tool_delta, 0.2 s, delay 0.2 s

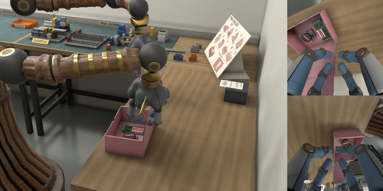R 24 626 975, -4 93 36, -52 -32 79, 30, tips 0 -24 179, 25 0 179, 0 25 179, -25 0 179. L 33 619 1287, 16 97 -18, -14 20 97, 30, tips 0 25 179, 25 0 179, 0 -25 179, -25 0 179. Base. Camera 1707, 1 49 87, 100 -2 0

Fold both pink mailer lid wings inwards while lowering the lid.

R500500537500500500490t500505500i495500500m500494500r505500500 L500499537500500500491t500495500i495500500m500505500r505500500 B500500500
